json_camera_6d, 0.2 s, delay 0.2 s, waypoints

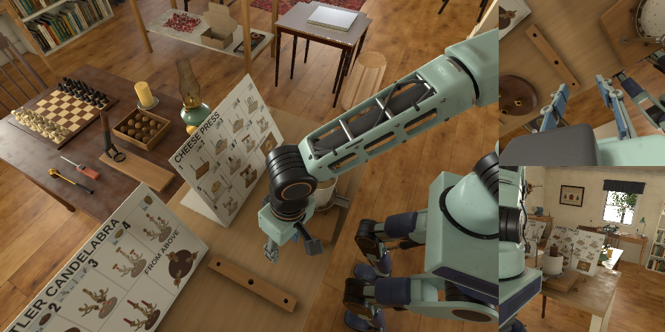R 79 183 641, 6 61 79, 72 -57 39, 60. Base. Camera 833, -3 -59 -80
{"arm": {"position": [0.079, 0.183, 0.641], "rotation": [-0.687, -0.546, 0.480, 0.724, -0.571, 0.386], "gripper": 0.060}, "base": [0.000, 0.000, 0.000]}

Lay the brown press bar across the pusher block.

{"arm": {"position": [0.032, 0.255, 0.690], "rotation": [-0.825, -0.433, 0.363, 0.564, -0.670, 0.482], "gripper": 0.060}, "base": [0.000, 0.000, 0.000]}
